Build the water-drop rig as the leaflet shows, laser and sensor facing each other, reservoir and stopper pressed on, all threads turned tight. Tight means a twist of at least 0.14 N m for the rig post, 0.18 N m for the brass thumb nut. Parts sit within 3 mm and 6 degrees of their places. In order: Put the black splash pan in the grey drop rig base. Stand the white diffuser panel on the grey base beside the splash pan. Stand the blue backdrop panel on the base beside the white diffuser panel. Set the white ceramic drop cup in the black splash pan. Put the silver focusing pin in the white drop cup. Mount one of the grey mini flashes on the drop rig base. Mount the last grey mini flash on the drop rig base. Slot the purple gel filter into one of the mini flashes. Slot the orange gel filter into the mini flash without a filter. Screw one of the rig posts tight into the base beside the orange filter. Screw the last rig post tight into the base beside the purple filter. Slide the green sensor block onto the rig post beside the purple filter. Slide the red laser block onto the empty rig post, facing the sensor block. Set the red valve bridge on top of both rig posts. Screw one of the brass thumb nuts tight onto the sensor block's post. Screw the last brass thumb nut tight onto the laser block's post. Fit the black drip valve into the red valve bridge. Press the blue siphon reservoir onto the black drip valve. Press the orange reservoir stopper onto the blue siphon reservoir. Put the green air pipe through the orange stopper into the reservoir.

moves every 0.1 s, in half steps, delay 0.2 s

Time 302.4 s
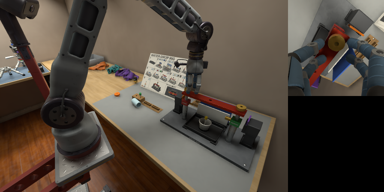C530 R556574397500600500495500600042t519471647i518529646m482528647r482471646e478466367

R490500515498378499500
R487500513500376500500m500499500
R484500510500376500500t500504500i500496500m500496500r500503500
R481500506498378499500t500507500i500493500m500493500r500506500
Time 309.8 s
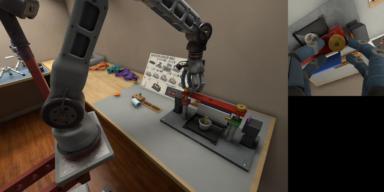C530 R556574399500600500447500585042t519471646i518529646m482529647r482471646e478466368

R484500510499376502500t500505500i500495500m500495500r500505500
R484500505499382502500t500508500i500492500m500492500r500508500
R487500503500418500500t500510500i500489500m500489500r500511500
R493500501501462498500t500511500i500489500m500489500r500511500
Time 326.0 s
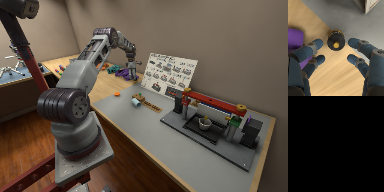C530 R468612530500600499500499400045t518469646i518530646m482530646r482470647e449516444

Rt500511500i500488500m500489500r500512500
Rt500501499i500497499m500498499r500503499
Rt500506497i500488495m500492497r500509496
Rt500513494i500479491m500485493r500516492
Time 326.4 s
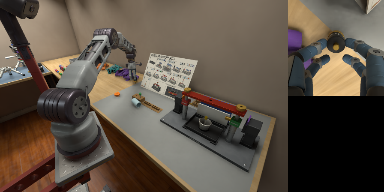C530 R468612530500600500500500400031t518477647i518524648m482519646r482481647e449516444

Rt500517493i500476490m500481492r500519491
Rt500519494i500476491m500484494r500515494
Rt500519494i500475491m500491497
Rm500493498r500507498
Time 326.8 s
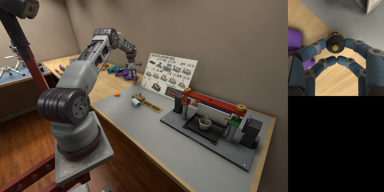C530 R468613530500600500500500400029t518478646i518522646m482507641r482495640e449516444

Ri500474490
R500494500
R500470500
R505444494
R531430469
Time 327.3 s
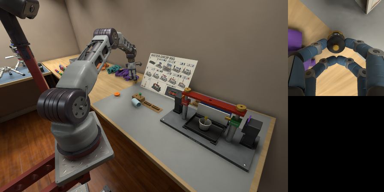C530 R468611530500600500500500400028t518478646i518523646m482507641r482495641e449515443

R562434439500498500500
R581444418500496500500
R588460410498494499500
R589466408498494499500
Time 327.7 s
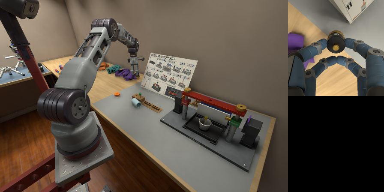C530 R479597519500600500502500400028t518478646i518523646m482507641r482495641e454501434

R587466407500494500500
R586464404500494500500
R584466403
R582466403498496499500
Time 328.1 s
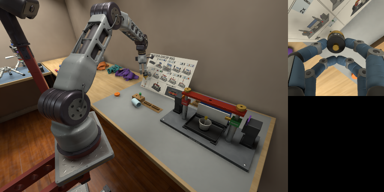C530 R498590500500600500506500400028t518478646i518523646m482507641r482495641e462488421

R581466400498494499500
R578466398498494499500
R576466397498494499500
R573466395
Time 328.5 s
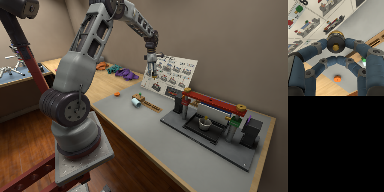C530 R515583479500600500510500400028t518478646i518523646m482507641r482495641e467479407

R571464394500496500500
R567464393500494500500
R564464389498494499500
R561464387498494499500
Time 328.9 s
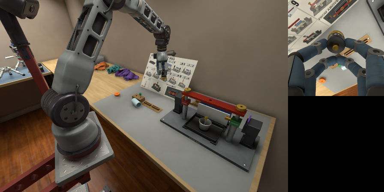C530 R529576456499600500514500401028t518478646i518523646m482507641r482495641e471472394

R558464388498494499500
R556464387498496499500
R556464385499496497500
R552464383500494500500
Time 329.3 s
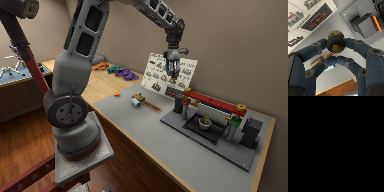C530 R542569433500600500517500402028t518478646i518523646m482507641r482495641e472467381

R549464384500494500500
R547464383498494499500
R544462381498494499500
R541468382498494499500
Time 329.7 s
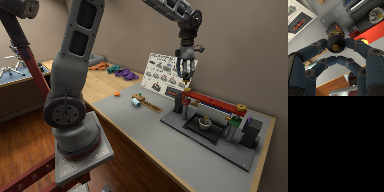C530 R553561408500600500522500402028t518478646i518523646m482507641r482495641e473464369

R539474386498496499500
R534488396498496499500
R529504411498496499500
R521520439
